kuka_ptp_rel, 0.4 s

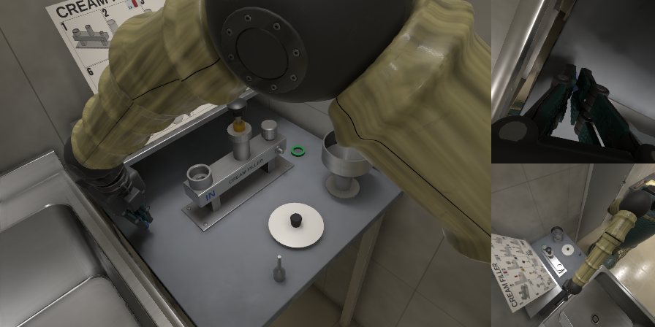R joints 133 -14 2 85 -3 -42 7, 868 -95 63, 12 -15 -98, 12 -98 17, 6. Torso joints 540. Camera 341 87 666, 51 -51 -69, -75 -66 -7

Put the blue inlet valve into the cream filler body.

PTP_REL {A1 7.38, A2 2.62, A3 0.23, A4 5.61, A5 3.96, A6 -3.43, A7 3.84}
GRIP(6.8)
